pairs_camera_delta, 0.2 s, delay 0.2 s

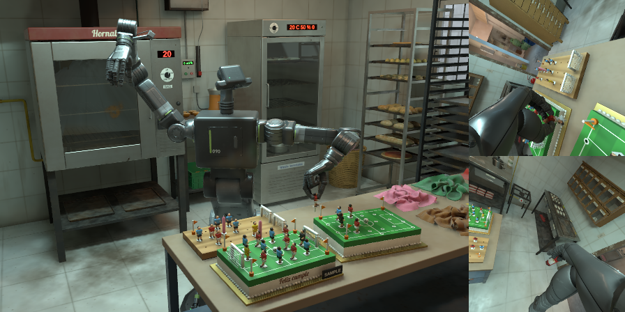R -414 -281 1668, 1 96 27, -12 27 -96, 96, tips 15 -12 123, 21 106 124, 4 106 125, -13 107 122, -28 104 102. L 297 148 1630, -2 100 -8, 100 1 -8, 7, tips 15 -33 124, 23 -55 126, 5 -55 125, -10 -42 56, -22 -41 51. Base. Camera 756, -1 -96 -26

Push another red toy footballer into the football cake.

R: position x=+0 y=+0 z=+0 | L: position x=+118 y=+13 z=-6 rotation rx=-0.3 ry=-16.6 rz=-5.2 grip=-7 thumb thumb_x=+1 thumb_y=-15 thumb_z=-5 index index_x=-1 index_y=+8 index_z=-3 middle middle_x=+0 middle_y=+7 middle_z=-4 ring ring_x=+0 ring_y=+0 ring_z=+0 little little_x=+1 little_y=+0 little_z=+1 | base forward=+0 left=+0 turn_left=+0.0
